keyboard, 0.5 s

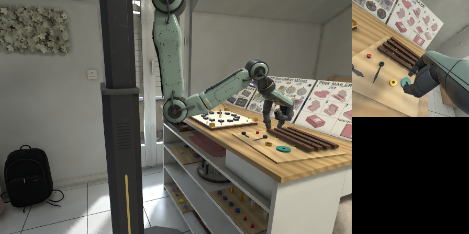R 418 258 863, 0 100 0, 98 0 21, 17, tips 19 31 148, 20 81 150, 8 52 89, -13 48 80. Base. Camera 371, 0 25 97, 100 0 0

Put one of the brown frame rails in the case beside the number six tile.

> r1 s1 x1 B 11 0 3.3
